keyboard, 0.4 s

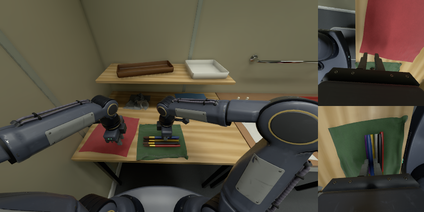R 35 510 316, 0 100 0, 0 0 -100, 14. L -188 470 272, 0 100 0, 0 0 100, 21. Base. Head 0 42. Camera 550, 0 67 74, 100 0 0

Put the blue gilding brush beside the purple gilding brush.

R> a1 f5 x4
